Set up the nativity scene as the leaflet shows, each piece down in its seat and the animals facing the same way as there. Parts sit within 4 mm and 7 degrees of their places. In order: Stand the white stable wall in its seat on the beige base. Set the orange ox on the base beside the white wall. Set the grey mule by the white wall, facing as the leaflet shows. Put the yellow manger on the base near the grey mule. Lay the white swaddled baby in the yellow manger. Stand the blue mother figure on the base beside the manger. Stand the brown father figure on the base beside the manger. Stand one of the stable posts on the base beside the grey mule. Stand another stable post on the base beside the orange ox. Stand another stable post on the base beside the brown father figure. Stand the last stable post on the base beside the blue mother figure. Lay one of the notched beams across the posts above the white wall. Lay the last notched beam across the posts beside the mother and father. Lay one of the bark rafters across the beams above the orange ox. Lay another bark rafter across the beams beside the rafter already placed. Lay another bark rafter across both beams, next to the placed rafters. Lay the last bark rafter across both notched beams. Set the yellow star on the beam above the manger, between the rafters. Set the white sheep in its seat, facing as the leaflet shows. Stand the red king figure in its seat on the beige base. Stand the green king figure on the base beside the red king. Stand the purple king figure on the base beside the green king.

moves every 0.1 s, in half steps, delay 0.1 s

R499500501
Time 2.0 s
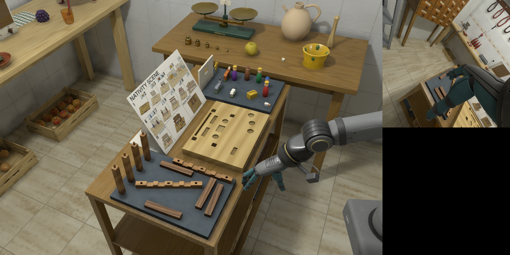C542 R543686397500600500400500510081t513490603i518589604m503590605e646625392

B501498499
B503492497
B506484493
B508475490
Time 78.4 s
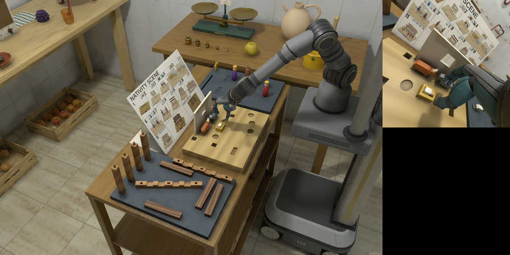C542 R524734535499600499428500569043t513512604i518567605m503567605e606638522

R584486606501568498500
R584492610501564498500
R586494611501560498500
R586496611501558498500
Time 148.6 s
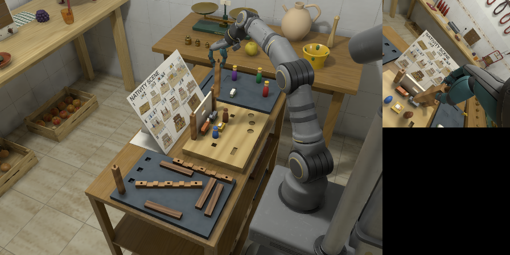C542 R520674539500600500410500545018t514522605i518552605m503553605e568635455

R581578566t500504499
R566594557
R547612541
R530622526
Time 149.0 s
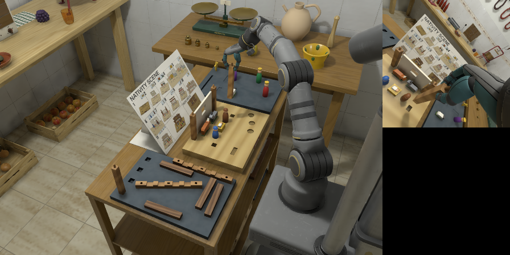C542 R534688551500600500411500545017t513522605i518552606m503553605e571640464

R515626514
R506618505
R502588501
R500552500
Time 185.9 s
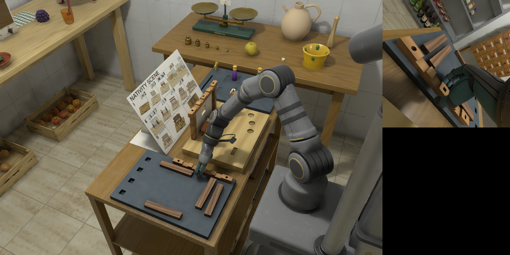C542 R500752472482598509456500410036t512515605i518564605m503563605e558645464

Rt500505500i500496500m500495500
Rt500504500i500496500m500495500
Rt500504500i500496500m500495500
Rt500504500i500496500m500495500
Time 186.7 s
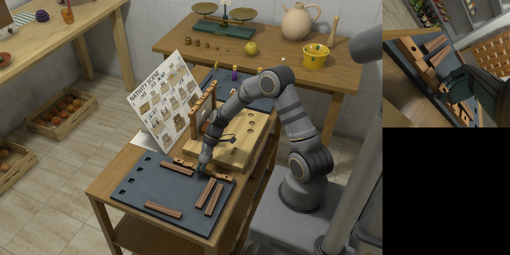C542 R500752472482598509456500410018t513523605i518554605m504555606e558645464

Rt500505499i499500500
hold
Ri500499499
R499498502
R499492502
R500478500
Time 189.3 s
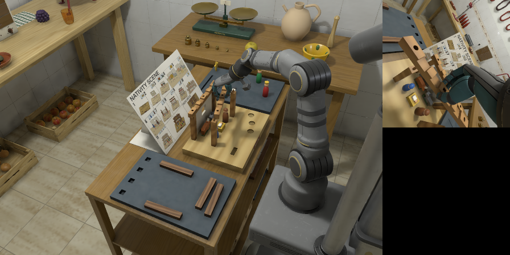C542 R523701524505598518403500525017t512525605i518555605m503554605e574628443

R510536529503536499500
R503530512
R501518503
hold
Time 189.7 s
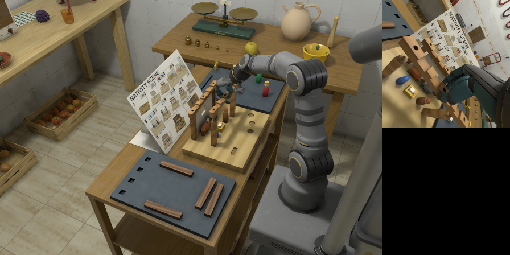C542 R525706529509598518410500544017t512525605i518555605m503554605e573629445

R500500500500500500500
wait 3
R498500499
hold
R497504501501498498500
R497508501501496498500
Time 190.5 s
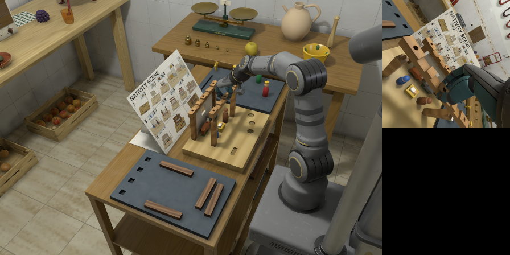C542 R525707529509598518410500544017t512525605i518555605m503554605e573629445

R496512503502494496500
R496514500502494496500
R497510501
hold
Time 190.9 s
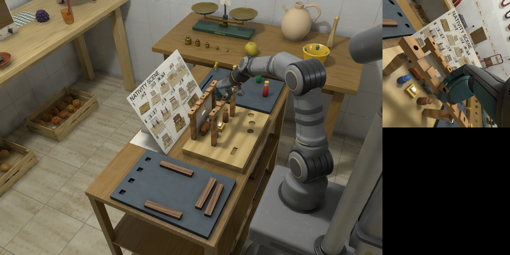C542 R524709529510598519409501542017t512525605i518555605m503554605e572630446

R499502502
hold
hold
hold
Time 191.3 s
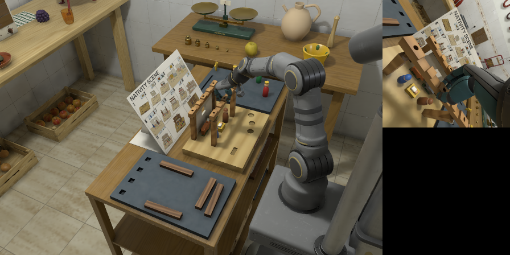C542 R524710529510598519409502541017t512525605i518555605m503554605e572630447

hold
R500500500
R500502500500498500500
R500506500
R500510500
R500514500
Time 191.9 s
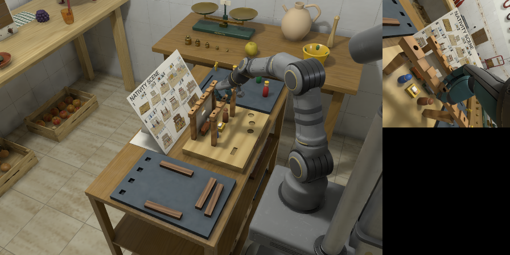C542 R524710529510598519409501540017t512525605i518555605m503554605e572630447

R500518500
R498518499
R498518499
hold
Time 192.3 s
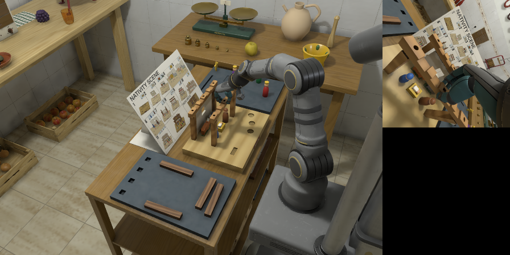C542 R524713529510598519409501540017t512525605i518555605m503554605e572630448

R500506500
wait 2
Rt499502499i500499500
Rt500501500m500499500
Rt500499500i500501500m500501500
Rt500499500m500502500
Rt500498500i500503500m500503500
Rt500497500i500503500m500503500
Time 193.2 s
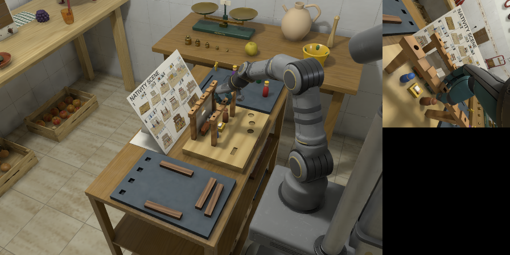C542 R524714529510598519409501540020t512523605i518556605m503555605e572631449

Rt500493500i500506500m500506500
Rt501491500i500508500m500508500
hold
Ri500503501
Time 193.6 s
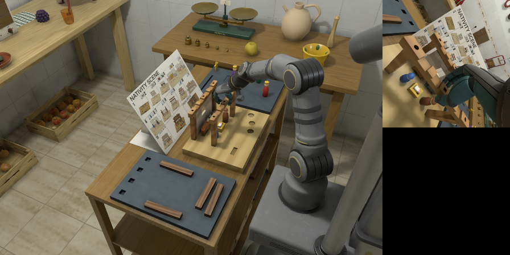C542 R524714529510598519409501540034t512516605i518563605m503562606e572631449

Rt500499500
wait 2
R500492500
R498482499
R498462499500498500500
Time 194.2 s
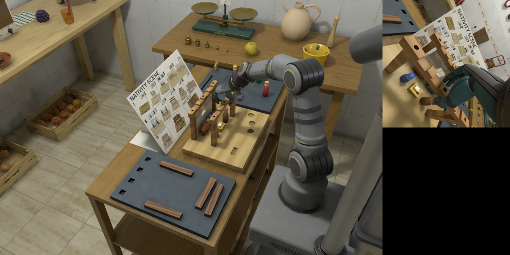C542 R524714529510598519409501540038t513514605i518564606m503565606e572631448

R492448494498490499500
R476444475496468500500
R456452454492446498500
R434470430488430497500
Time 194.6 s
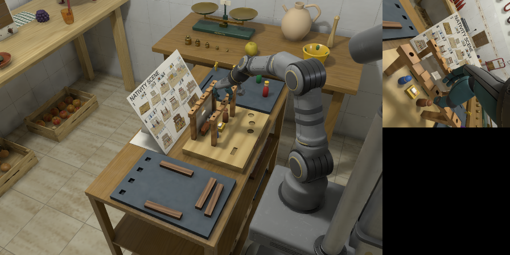C542 R523707528509598519406502535038t513514605i518564606m503565606e572630446

R418482413488424497500
R409494403488426497500
R407500399488430497500
R406506401489432495500
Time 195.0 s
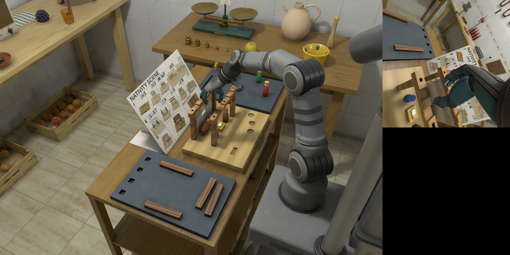C542 R510703514504599516400505494038t513514605i518564606m503565606e571630447

R406512401490434493500
R406518401493434492500
R408526402493434492500
R410540405493434492500
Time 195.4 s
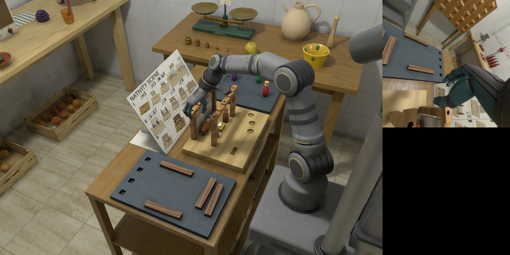C542 R495704497502599512411507455038t513514605i518564606m503565606e565633450

R416556412495434491500
R428578425495436491500
R441600438497442492500
R460618458498454495500
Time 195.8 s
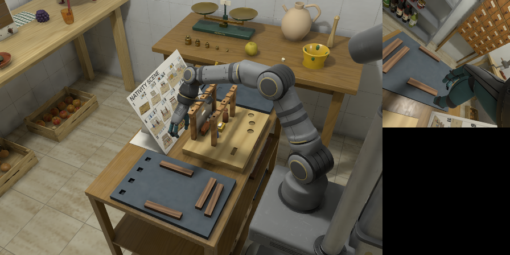C542 R480713482504599509435510424038t513514605i518564606m503565606e554641456

R476628473500466496500
R488630488501480498500
R495622496
R500594500
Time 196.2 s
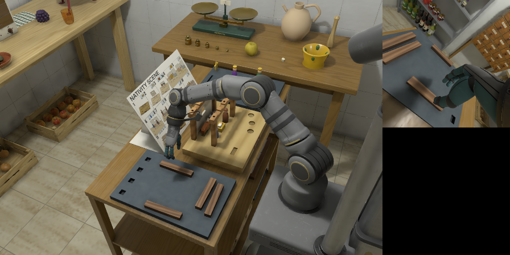C542 R474734476505599509455511411038t513514605i518564606m503565606e544653461

R500560500
R500528500500500500500
hold
hold
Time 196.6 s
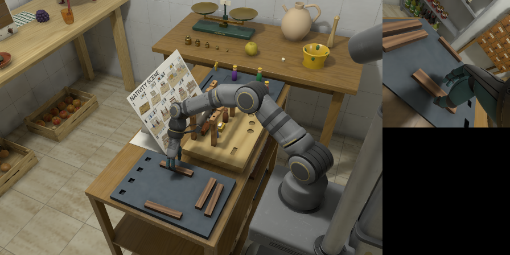C542 R474747475505599510456511411038t513514605i518564606m503565606e541659464

hold
R500508500
R500518500502500501500
R500530500
R500534500
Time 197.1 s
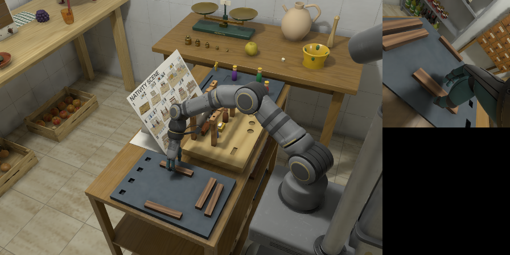C542 R474748475505599510456511411038t513514605i518564606m503565606e540660464

R500526500
R500516500
hold
hold
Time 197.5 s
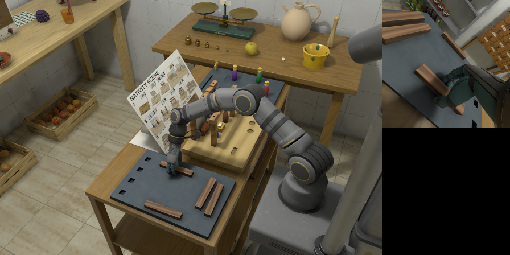C542 R474753475505599510456511411038t513514605i518564606m503565606e540662465

hold
Rt500504500i500495500m501497500
Rt500506500i500493500m501494500
Rt500506500i500492500
Rt500506500i500492500m500494500
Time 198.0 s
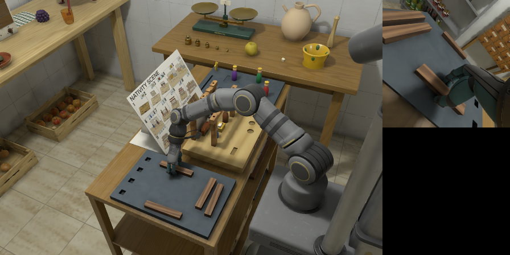C542 R474753475505599510456511411032t513517605i518561606m504562606e540662465

Rt500505500i500492500m500494500
Rt500505500i500492500m500494500
Rt500500499i500498499m500494500
Rt500502499i500497498m500499499
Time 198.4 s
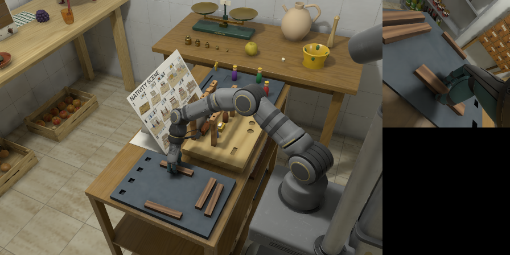C542 R474753475505599510456511411022t513521605i518554607m504555606e540662465

Rt500506499i500493498
R501492503
R501478503i500494499m500499500
R501442503
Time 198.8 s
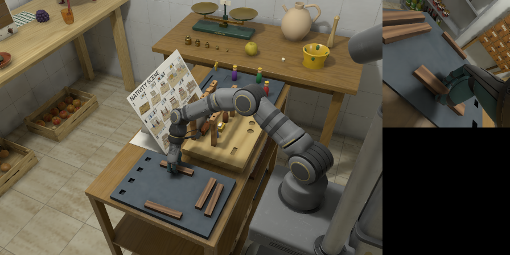C542 R474753475505599510456511411021t512520605i518553606m504555605e540662465

R500408500
R504382502
R506372505
R514370518
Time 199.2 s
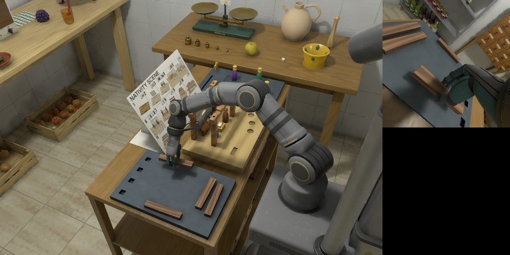C542 R474740476504599510456511411021t512520605i518552606m504554605e542656463

R521374530
R536386549t502506499i499495499m500499499
R550402567
R564424584
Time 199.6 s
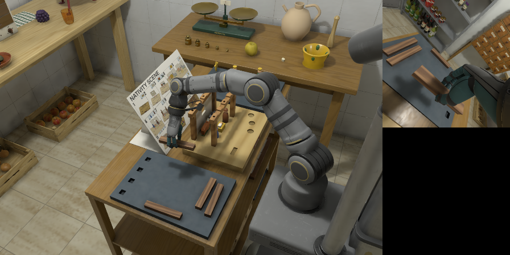C542 R477719480504599510456511411021t512520605i518552606m504554605e548648460

R571442592
R576458599
R579470603498500499500
R580480606
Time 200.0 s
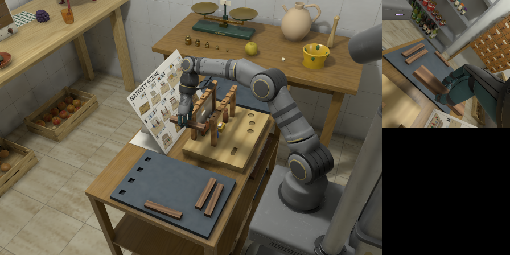C542 R489707495504599510456511411021t513520605i518553607m504554605e553647463

R578486605
R570494594
R560504578
R538512550
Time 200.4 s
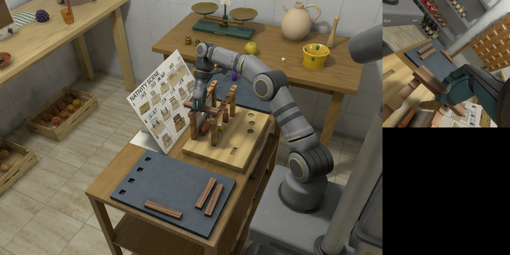C542 R502704512504599509456510411021t513520605i518553607m504554605e556653471

R518516522
R504510506500502500500
hold
hold
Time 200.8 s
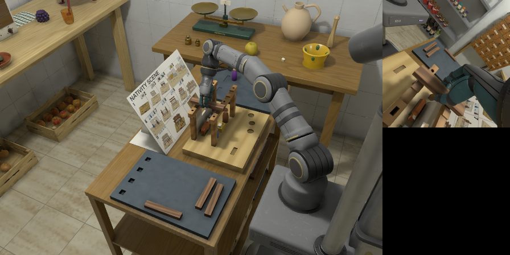C542 R507707518505599509456510411021t513520605i518553607m504554605e556658474

hold
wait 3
R499500497
hold
hold
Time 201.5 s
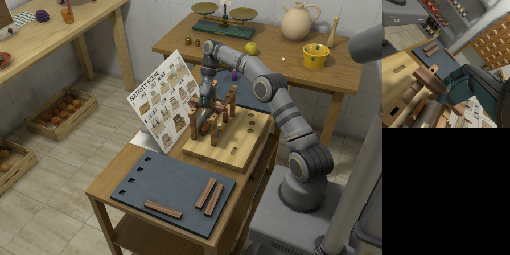C542 R507707519505599509455510411021t513520605i518553607m504554605e557658474

hold
R498504499497500501500
R495508497495500502500
R495510497493502501500
R494508499493502501500
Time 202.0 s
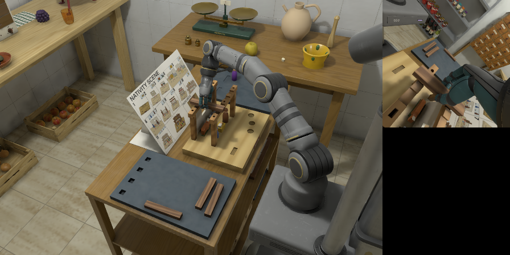C542 R506707518504600508455509411021t513520605i518553607m504554605e556658474

R496504498
hold
hold
hold
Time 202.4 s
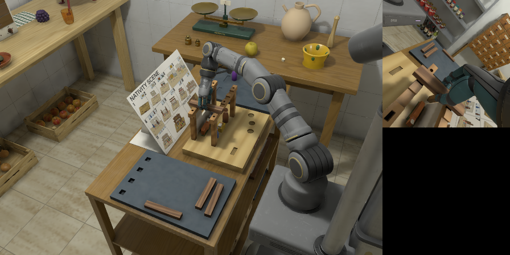C542 R506709518504600505455506411021t513520605i518553607m504554605e556660475

hold
R500500500
R502502501
R502504501
R500508500
R500512500
R500512500
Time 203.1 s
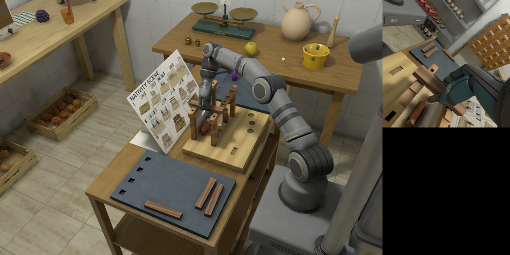C542 R506709518504600505455506411021t513520605i518553607m504554605e556660475

R500508500
R500504500
hold
hold
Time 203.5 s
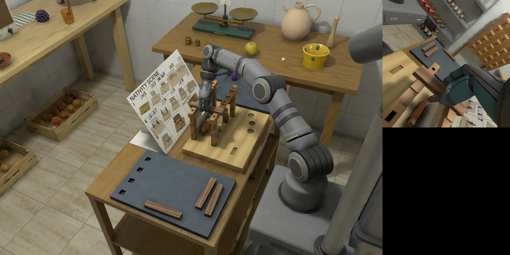C542 R506711518504600505455506411021t513520605i518553607m504554605e556660475

hold
Rt500503499i500497499
Rt500499500i500499500
Ri500501500m500501500
Rt500499500i500502500m500502500
Rt500498500i500503500m500503500
Rt500497500i500503500m500504500
Rt500493499i500511499m500509500
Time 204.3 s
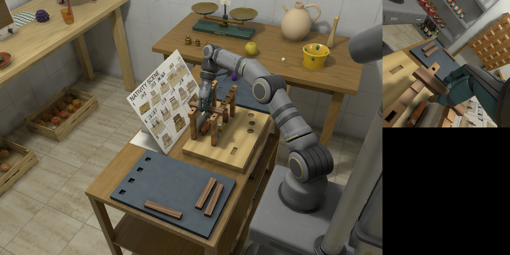C542 R506711518504600505455506411025t513518605i518555607m504556605e556660475

Rt500495500
Rt500498500
hold
hold
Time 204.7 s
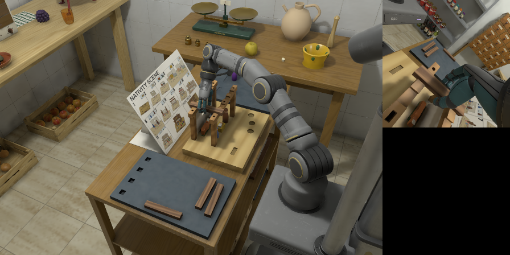C542 R506711518504600505455506411039t513512605i518564606m504564605e556660475

Ri500499500
R500496500i500499500
R500488500
R498478499
R497466496
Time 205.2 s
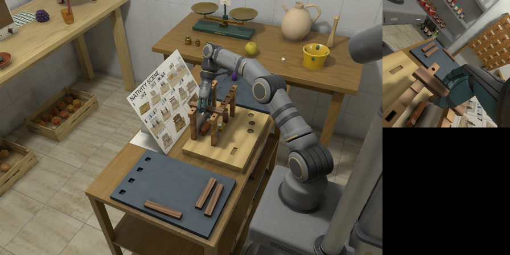C542 R506710518504600505455506411039t513513605i518565606m504564605e556660475

R487466476500498500500
R472476439
R457490406503496499500
R449498386e501420434
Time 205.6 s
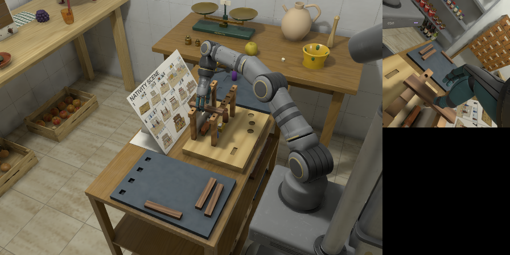C542 R503705512504600505455506411039t513513605i518565606m504564605e556657473

R447502381
R445504380
R447506381500498500500
R445508380
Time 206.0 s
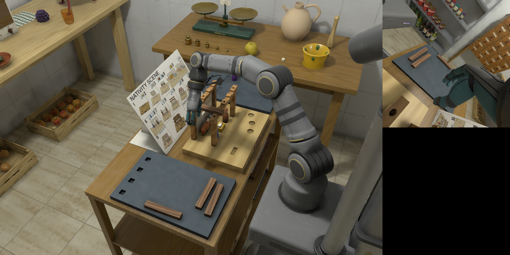C542 R494706492504600507456508410039t513513605i518565606m504564605e556644462

R447510381
R445512380502498501500
R446514383
R447514381
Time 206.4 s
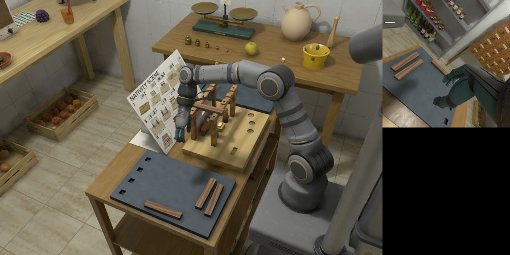C542 R485708472504600508457509410039t513513605i518565606m504564605e555639454

R446518383500498500500
R446522383
R447530385500498500500
R449538386500498500500
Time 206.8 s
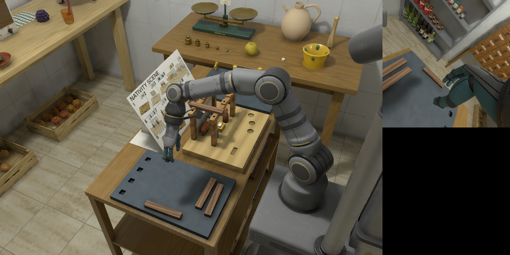C542 R475711451504600508458509410039t513513605i518565606m504564605e552637448

R451552394502498501500
R456568403502498501500
R465588421502498501500
R474606443
